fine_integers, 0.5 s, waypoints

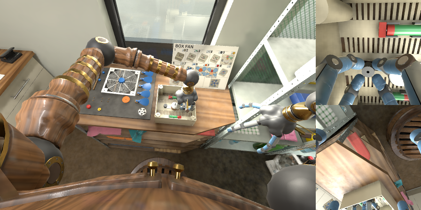R 366 -420 213, 9 15 -99, -25 96 12, 195, tips 0 -110 179, 109 0 179, 0 109 179, -109 0 179. L 554 -130 36, 0 -6 -100, -71 70 -4, 28, tips 0 24 178, 24 0 179, 0 -24 179, -24 0 178. Base. Head 6 60. Camera 102 3 820, 49 5 -87, 10 -100 0
36596,-42002,21252,-3809,30059,2057,19540,0,-10961,17892,10943,1,17897,5,10946,17896,-10940,3,17898,55412,-13038,3620,11994,-28788,868,2845,0,2378,17827,2431,6,17877,18,-2427,17852,-2378,27,17828,0,0,0,980,10501

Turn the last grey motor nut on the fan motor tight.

36596,-41973,21261,-3809,30061,2036,19540,0,-10955,17894,10935,1,17901,5,10935,17900,-10935,3,17900,55390,-13037,4763,11989,-28779,861,2926,0,2453,17909,2440,6,17917,-33,-2436,17892,-2423,47,17846,-4,-17,-3,957,10504
